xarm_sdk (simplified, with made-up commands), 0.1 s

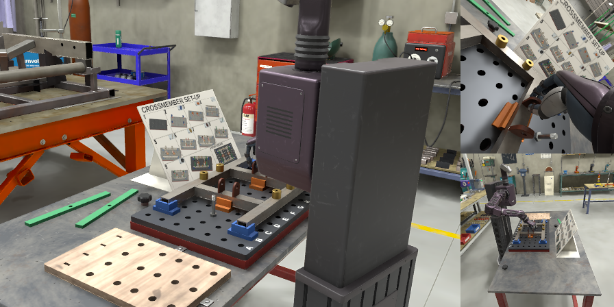R 457 -282 88, 4 1 -100, 97 24 4, 9, tips 12 28 104, 20 49 105, 5 49 105, -9 36 47, -18 35 42. Base. Camera -555 768 588, 70 -65 -31, -67 -74 3
arm.set_servo_cartesian([457.0, -281.9, 88.4, 177.5, 0.2, 103.8])
arm.set_gripper_position(91)
arm.move_thumb(12.2, 27.7, 104.1)
arm.move_index(19.7, 48.7, 105.4)
arm.move_middle(5.5, 49.2, 104.8)
arm.move_ring(-8.6, 35.6, 46.6)
arm.move_little(-18.4, 35.0, 42.4)
base.move(0.0, 0.0, 0.0)

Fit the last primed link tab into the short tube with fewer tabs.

arm.set_servo_cartesian([456.7, -281.8, 88.8, 177.5, 0.2, 103.8])
arm.set_gripper_position(126)
arm.move_thumb(12.3, 26.7, 104.1)
arm.move_index(19.7, 51.1, 105.4)
arm.move_middle(5.5, 51.2, 104.8)
arm.move_ring(-8.6, 34.6, 49.6)
arm.move_little(-18.4, 34.0, 43.4)
